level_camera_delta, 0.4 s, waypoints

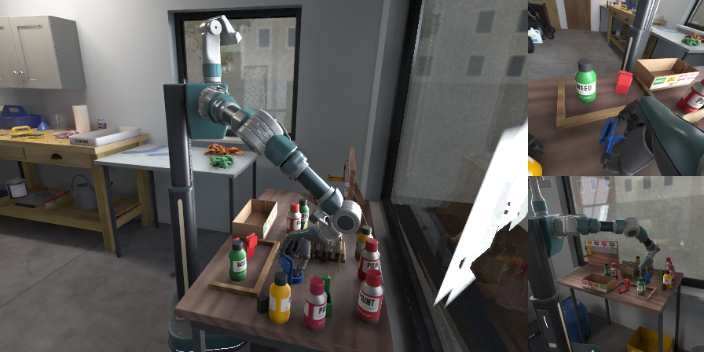R 80 508 735, -36 90 -26, -60 0 80, 33, tips 15 13 124, 15 80 125, 6 43 71, -10 40 63, -22 39 56. Base. Camera 560, 0 31 95, 100 -2 0

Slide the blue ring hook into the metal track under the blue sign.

R492522495492500511501t500500500i500500500m500501502r500500503l500500503 B500500500
